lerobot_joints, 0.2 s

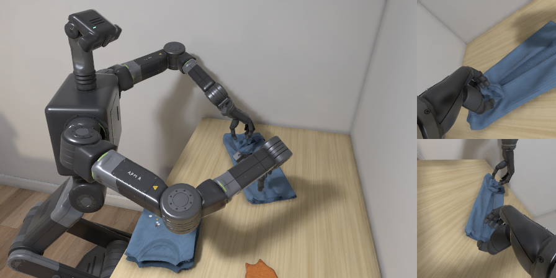R joints 79 39 -65 74 104 -77 -55, 558 -170 102, 0 1 -100, 10 100 1, 47, tips 15 16 124, 21 78 125, 4 78 125, -12 78 121, -28 80 109. L joints 105 37 -110 102 58 -62 78, 562 136 90, 0 0 -100, -100 0 0, 35, tips 16 -23 124, 21 -72 125, 4 -74 125, -13 -74 122, -28 -75 109. Torso joints 243. Base. Camera 300 -960 791, 9 84 -54, 99 -12 -1
{"right_j1.pos": 78.5, "right_j2.pos": 38.8, "right_j3.pos": -65.4, "right_j4.pos": 73.9, "right_j5.pos": 103.7, "right_j6.pos": -76.8, "right_j7.pos": -54.6, "right_grip.pos": 49, "right_thumb_x.pos": 15.2, "right_thumb_y.pos": 15.9, "right_thumb_z.pos": 124.1, "right_index_x.pos": 20.7, "right_index_y.pos": 77.5, "right_index_z.pos": 125.1, "right_middle_x.pos": 4.0, "right_middle_y.pos": 77.7, "right_middle_z.pos": 125.3, "right_ring_x.pos": -12.5, "right_ring_y.pos": 78.4, "right_ring_z.pos": 121.4, "right_little_x.pos": -27.7, "right_little_y.pos": 80.2, "right_little_z.pos": 109.0, "left_j1.pos": 105.4, "left_j2.pos": 36.5, "left_j3.pos": -110.0, "left_j4.pos": 101.9, "left_j5.pos": 58.0, "left_j6.pos": -62.1, "left_j7.pos": 77.5, "left_grip.pos": 37, "left_thumb_x.pos": 15.5, "left_thumb_y.pos": -22.7, "left_thumb_z.pos": 123.6, "left_index_x.pos": 21.0, "left_index_y.pos": -72.2, "left_index_z.pos": 125.2, "left_middle_x.pos": 4.2, "left_middle_y.pos": -73.8, "left_middle_z.pos": 125.1, "left_ring_x.pos": -12.7, "left_ring_y.pos": -73.7, "left_ring_z.pos": 121.8, "left_little_x.pos": -27.6, "left_little_y.pos": -75.1, "left_little_z.pos": 109.0, "t1.pos": 242.9, "forward.pos": 0.0, "left.pos": 0.0, "turn_left.pos": 0.0}

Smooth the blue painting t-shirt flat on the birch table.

{"right_j1.pos": 78.5, "right_j2.pos": 38.8, "right_j3.pos": -65.4, "right_j4.pos": 73.8, "right_j5.pos": 103.7, "right_j6.pos": -76.8, "right_j7.pos": -54.6, "right_grip.pos": 49, "right_thumb_x.pos": 15.3, "right_thumb_y.pos": 15.8, "right_thumb_z.pos": 124.1, "right_index_x.pos": 20.7, "right_index_y.pos": 77.6, "right_index_z.pos": 125.0, "right_middle_x.pos": 4.0, "right_middle_y.pos": 77.7, "right_middle_z.pos": 125.2, "right_ring_x.pos": -12.4, "right_ring_y.pos": 78.4, "right_ring_z.pos": 121.3, "right_little_x.pos": -27.6, "right_little_y.pos": 80.6, "right_little_z.pos": 109.0, "left_j1.pos": 104.0, "left_j2.pos": 35.5, "left_j3.pos": -110.2, "left_j4.pos": 101.3, "left_j5.pos": 57.7, "left_j6.pos": -62.0, "left_j7.pos": 78.0, "left_grip.pos": 25, "left_thumb_x.pos": 15.5, "left_thumb_y.pos": -33.7, "left_thumb_z.pos": 121.6, "left_index_x.pos": 21.0, "left_index_y.pos": -66.2, "left_index_z.pos": 124.2, "left_middle_x.pos": 4.2, "left_middle_y.pos": -69.8, "left_middle_z.pos": 124.1, "left_ring_x.pos": -12.7, "left_ring_y.pos": -72.9, "left_ring_z.pos": 121.8, "left_little_x.pos": -27.5, "left_little_y.pos": -74.4, "left_little_z.pos": 109.0, "t1.pos": 242.8, "forward.pos": 0.2, "left.pos": 0.0, "turn_left.pos": 0.0}
